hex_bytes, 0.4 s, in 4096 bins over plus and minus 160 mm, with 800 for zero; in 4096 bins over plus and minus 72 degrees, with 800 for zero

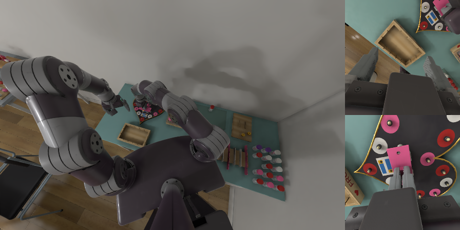R -226 813 480, 0 100 -1, 30 0 95, 7. L -324 624 342, 0 100 0, 95 0 30, 94. Base. Head -17 63. Camera 883, 0 89 45, 100 0 0

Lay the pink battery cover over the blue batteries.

7FE8108C2800800800FFF800800800800800800000800800800800800
